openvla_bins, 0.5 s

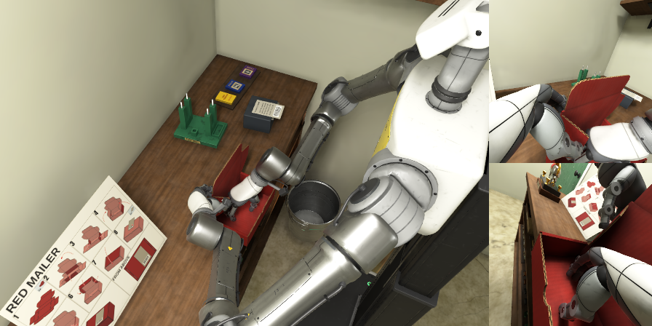R -7 167 1364, -3 62 78, -92 30 -26, 52, tips 13 17 134, 25 85 135, 7 85 135, -11 43 72. L -82 107 1246, 46 2 89, 74 54 -40, 44, tips 13 -14 134, 25 -73 135, 7 -74 135, -11 -43 72. Base. Camera 2014, 2 -62 -79

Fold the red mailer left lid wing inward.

128 128 128 128 128 128 123 128 128 128 129 127 128 128 128 128 128 128 128 128 125 130 128 128 128 84 128 128 128 128 135 128 128 134 128 128 128 128 128 128 128
